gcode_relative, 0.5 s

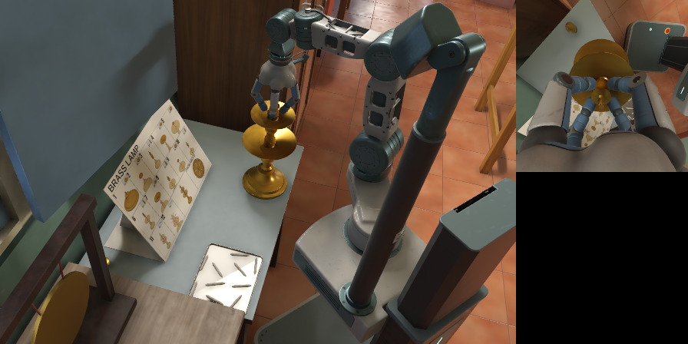R 499 25 327, 0 0 -100, -76 65 0, 34, tips 0 -26 157, 26 0 157, 0 26 158, -27 0 158. Base. Camera -376 748 1217, 55 -43 -72, -56 -83 7

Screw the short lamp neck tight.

G91 G1 X0.3 Y0.0 Z0.5 A0.0 B0.1 C14.8 S33.3
